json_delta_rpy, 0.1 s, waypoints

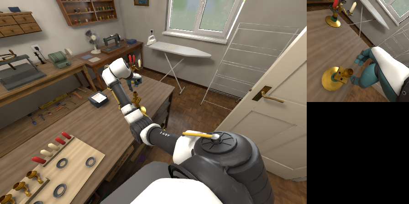R 579 -284 265, 0 0 -100, 53 -85 0, 39, tips 15 20 124, 24 73 125, 6 74 125, -10 40 66, -21 39 60. Base. Head -37 46. Camera 57 -52 696, 55 -42 -72, -61 -79 0

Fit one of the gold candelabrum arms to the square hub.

{"arm": {"position": {"x": 0.0, "y": -1.1, "z": -0.4}, "thumb": {"thumb_x": 0.1, "thumb_y": -0.2, "thumb_z": 0.0}, "index": {"index_x": 0.0, "index_y": 0.1, "index_z": 0.0}, "middle": {"middle_x": 0.0, "middle_y": 0.1, "middle_z": 0.0}, "ring": {"ring_x": -0.1, "ring_y": 1.1, "ring_z": -0.8}, "little": {"little_x": 0.7, "little_y": -0.8, "little_z": -0.7}}, "base": {"forward": -1.0, "left": 9.4, "turn_left": 1.9}, "head": {"pan": 0.9, "tilt": 0.0}}
